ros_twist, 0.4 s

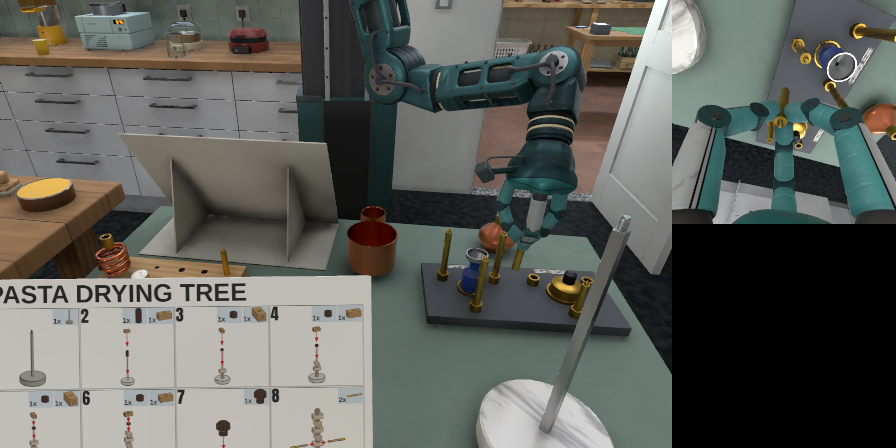R 357 274 181, 0 -1 -100, -96 29 -1, 5, tips 0 -14 150, 8 5 148, -8 5 148. Base. Camera 935 -8 550, -86 -2 -51, -2 100 -1

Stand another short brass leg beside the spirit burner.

twist: {linear: {x: -0.157, y: 0.147, z: -0.073}, angular: {x: 0.01, y: 0.02, z: 0.55}}
gripper: {position: 0.009}
thumb: {thumb_x: 0.000, thumb_y: 0.000, thumb_z: 0.000}
index: {index_x: 0.000, index_y: 0.000, index_z: 0.000}
middle: {middle_x: 0.000, middle_y: 0.000, middle_z: 0.000}
cmd_vel: {linear: {x: 0.000, y: 0.000}, angular: {z: 0.000}}
